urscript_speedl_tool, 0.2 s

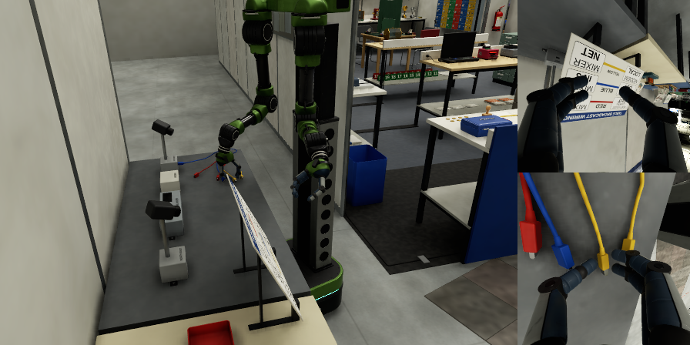R -160 872 1826, 31 95 5, 91 -31 29, 19, tips 0 -18 144, 12 19 145, -12 18 145. L 134 669 1230, -53 57 -63, 76 0 -64, 44, tips 0 31 145, 12 -30 146, -12 -30 147. Base. Camera 899, -1 42 91, 100 3 0

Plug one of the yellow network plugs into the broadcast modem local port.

speedl(in_tool([-0.002, -0.001, 0.012, -0.01, -0.01, -0.01]), a=5) # right
rq_move(233) # right
set_thumb([0.000, 0.027, -0.005]) # right
set_index([0.000, -0.024, 0.000]) # right
set_middle([0.000, -0.024, 0.000]) # right
speedl(in_tool([0.000, 0.000, 0.000, 0.00, 0.00, 0.00]), a=5) # left
rq_move(166) # left
set_thumb([0.000, 0.000, 0.000]) # left
set_index([0.000, 0.000, 0.000]) # left
set_middle([0.000, 0.000, 0.000]) # left
set_base([0.000, 0.000, 0.00])
